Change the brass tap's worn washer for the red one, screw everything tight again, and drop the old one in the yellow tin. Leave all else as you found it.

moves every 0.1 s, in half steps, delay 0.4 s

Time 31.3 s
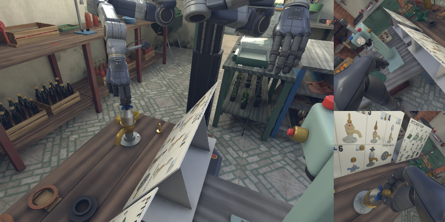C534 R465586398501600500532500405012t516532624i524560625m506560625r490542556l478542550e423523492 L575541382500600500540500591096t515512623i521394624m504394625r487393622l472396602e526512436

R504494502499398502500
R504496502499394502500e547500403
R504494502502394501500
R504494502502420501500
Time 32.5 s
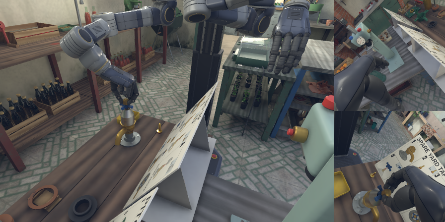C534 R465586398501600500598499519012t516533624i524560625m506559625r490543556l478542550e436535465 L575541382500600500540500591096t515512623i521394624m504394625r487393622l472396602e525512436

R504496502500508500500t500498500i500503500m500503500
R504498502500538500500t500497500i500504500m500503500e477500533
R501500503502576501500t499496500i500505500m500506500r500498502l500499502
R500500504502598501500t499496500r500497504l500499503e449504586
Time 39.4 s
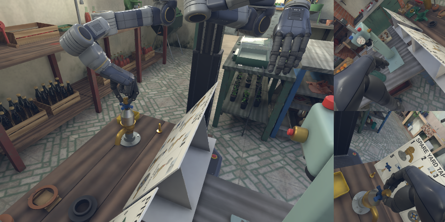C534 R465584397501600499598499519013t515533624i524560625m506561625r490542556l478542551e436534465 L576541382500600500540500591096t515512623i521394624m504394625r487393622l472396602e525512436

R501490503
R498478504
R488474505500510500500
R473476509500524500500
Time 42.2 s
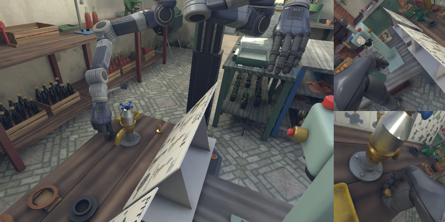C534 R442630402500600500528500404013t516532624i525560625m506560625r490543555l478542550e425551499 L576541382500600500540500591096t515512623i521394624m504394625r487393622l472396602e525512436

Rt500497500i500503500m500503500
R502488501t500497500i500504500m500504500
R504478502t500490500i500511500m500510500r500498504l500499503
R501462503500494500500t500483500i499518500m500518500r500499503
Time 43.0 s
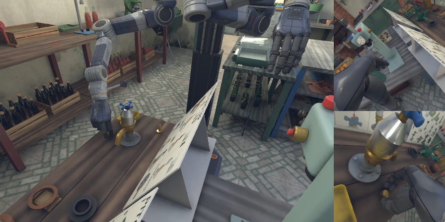C534 R442627402500600500529500404030t515524624i525569626m506569625r490542557l478541552e424549499 L576541382500600500540500591096t515512623i521394624m504394625r487393622l472396602e525512436

R504398502500474500500e494458495
R517400497501474498500r500500502e497460485
R530404493501476498500r500500502l500500502e499462475
R546416490500476500500e502466470
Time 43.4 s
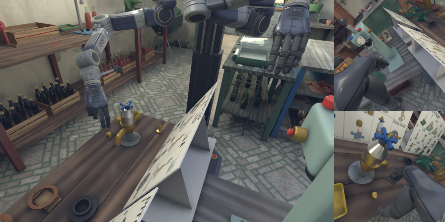C534 R440606403500600500544500410066t515507624i524588626m506587625r490541562l478540556e422541501 L576541382500600500540500591096t515512623i521394624m504394625r487393622l472396602e526512436

R557430489500476500500r500500502e505468464
R568450485500474500500
R571468484500476500500
R563490487500476500500
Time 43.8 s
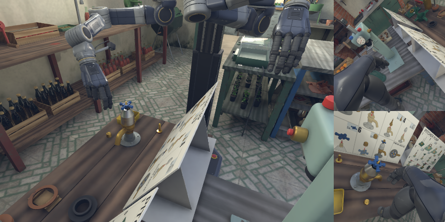C534 R444588402500600500559500419066t515506624i524588626m506587625r490541565l478540558e421534499 L576541382500600500540500591096t515512623i521394624m504394625r487393622l472396602e526512436

R550506490500476500500
R535520493500476500500e512516468
R517528497500476500500e511518474
R506532501500482500500e509520478
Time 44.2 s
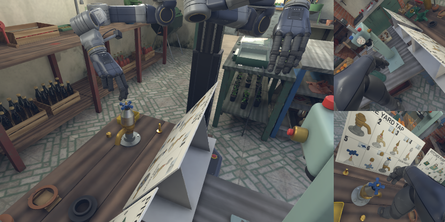C534 R460579398500600500575500434066t515506624i524588626m506587625r490541566l478540559e423530489 L576541382500600500540500591096t515512623i521394624m504394625r487393622l472396602e526512436

R504532502500490500500e506520488
R501528503500496500500e505518491
R501520503e504514493
R504512502e503508495
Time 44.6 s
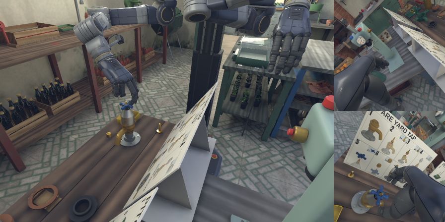C534 R464585397500600500585500447066t515506624i524588626m506587625r490541566l478540559e425534483 L576541382500600500540500591096t515512623i521394624m504394625r487393622l472396602e525512436

hold
hold
Rt500503500i500498500m500498500
Rt500512500i500490500m500489500
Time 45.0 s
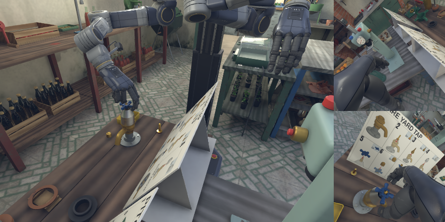C534 R464589397500600500586500449066t515506624i524588626m506587625r490541566l478540559e426536483 L576541382500600500540500591096t515512623i521394624m504394625r487393622l472396602e526512436

Rt500513500i500489500m500488500
Ri500489500m500490500
Rt500502500i500501500m500502500r500500499
Rt500506499i499500499m500502499r500500497l501500498
Rt501510499i499498499m500501499
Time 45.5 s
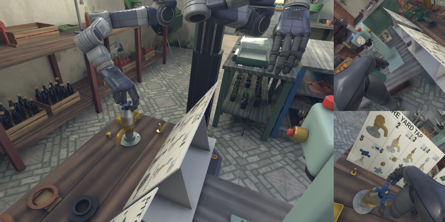C534 R464590397500600500586500449054t515512624i524582626m506581625r490541566l478540559e426536483 L576541382500600500540500591096t515512623i521394624m504394625r487393622l472396602e526512436

R502492501r500500497l501501497
R504484502t501512499i500493500m500495500r500500497
R504476502i500492500l500500498
R504468500m500496500r499500497l500500498
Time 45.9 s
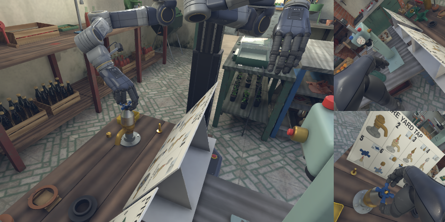C534 R464590397500600500586500449050t515515624i524580625m506578625r490541564l479540558e426536483 L576541382500600500540500591096t515512623i521394624m504394625r487393622l472396602e525512436

R505464503500508500500i499490499m500497500l500500498
R506464505500520500500r500500497l500501498
R512472517500526500500r500501497l500501498e489474526
R519484532500526500500l500501498e487470534
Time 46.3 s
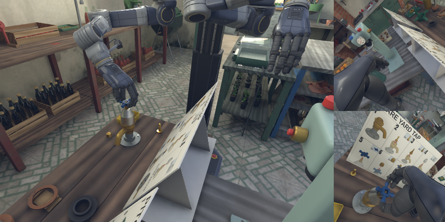C534 R464586397500600500586500449045t515517624i524581626m506574624r491541561l479540555e426535483 L576541382500600500540500591096t515512623i521394624m504394625r487393622l472396602e525512436

R527502545500524500500
R535520556500524500500t502511498r500501499l500501498
R538542557500524500500
R538564557500526500500e492498538
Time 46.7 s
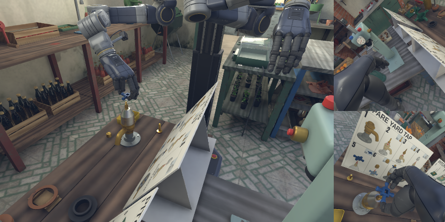C534 R467579400500600500576500435044t515517625i524581626m506571624r490541557l478541552e423529489 L576541382500600500540500591096t515512623i521394624m504394625r487393622l472396602e526512436

R534578549500526500500r500501499e494500526
R528586541500524500500e497508510
R522592531501524498500e500528500 Le500502500
R516594522500526500500e503554499
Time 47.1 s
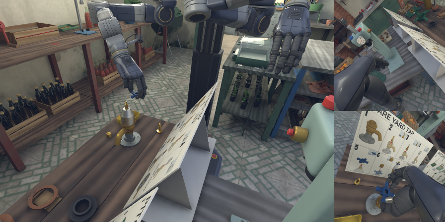C534 R473586411500600500564500423044t515518624i524581626m506571624r490542557l478542551e421528498 L576541382500600500540500591096t515512623i521394624m504394625r487393622l472396602e526512436

R512592515500526500500e507578504
R508586511500524500500e512590511
R504570506499522502500e517586515
R504552502499520502500e520574514
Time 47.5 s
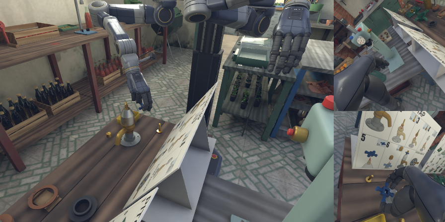C534 R478606419500600500548500412044t515518624i524581626m506571624r490543556l478542550e421530501 L576541382500600500540500591096t515512623i521394624m504394625r487393622l472396602e526512436

R502538501499512502500e515548510
R501528503e508522502
R502518501
R502512501500500500500
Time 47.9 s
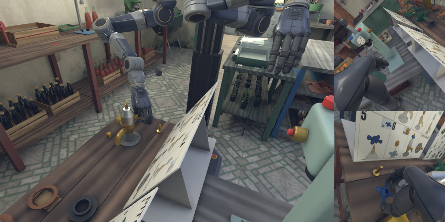C534 R480624421501600500532500405044t515518624i524581626m506571624r490543556l478542550e423548503 L576541382500600500540500591096t515512623i521394624m504394625r487393622l472396602e526512436

R502506501
hold
Rt503510499i498489499
hold
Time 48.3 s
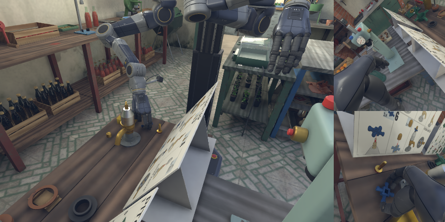C534 R479630421500600500529500404044t515518624i524581626m506571624r490543556l478542550e425555505 L576541382500600500540500591096t515512623i521394624m504394625r487393622l472396602e525512436

Rt503509499i499491499
Rt500504500i500496500
R502498501t499500500i501501500
R502496501t499499500i500502500m500502500
